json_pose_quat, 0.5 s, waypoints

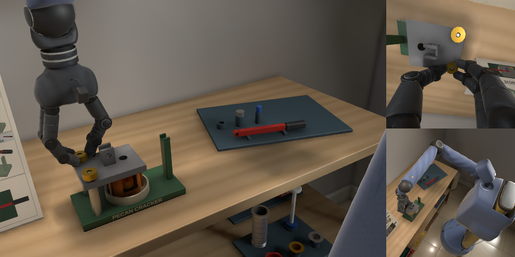R 581 388 122, 0 0 -100, -12 99 0, 15, tips 0 -19 176, 15 19 177, -15 17 177. Camera -75 464 481, 79 -40 -46, -47 -88 -4
{"arm": {"position": [0.581, 0.388, 0.122], "rotation": [0.001, -0.061, 0.998, 0.001], "gripper": 0.015, "thumb": [0.000, -0.019, 0.176], "index": [0.015, 0.019, 0.177], "middle": [-0.015, 0.017, 0.177]}}

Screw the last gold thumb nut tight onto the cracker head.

{"arm": {"position": [0.580, 0.389, 0.123], "rotation": [0.000, 0.037, 0.999, -0.004], "gripper": 0.000, "thumb": [0.000, 0.002, 0.166], "index": [0.015, 0.001, 0.171], "middle": [-0.015, 0.002, 0.171]}}
